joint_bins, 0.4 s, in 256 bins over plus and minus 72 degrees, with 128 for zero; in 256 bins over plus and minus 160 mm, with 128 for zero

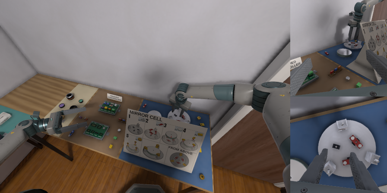R joints 75 31 -107 87 -113 65 102, 646 -201 841, 12 -8 -99, -59 -81 -1, 52. L joints -9 55 -5 89 -39 61 -87, 503 379 971, 43 -89 -16, -86 -46 22, 128. Torso joints 846. Base. Camera 134 6 1570, 67 3 -74, 5 -100 0

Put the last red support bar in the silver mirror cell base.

131 128 120 139 111 115 99 103 128 128 128 128 128 128 128 255 128 128 128 128
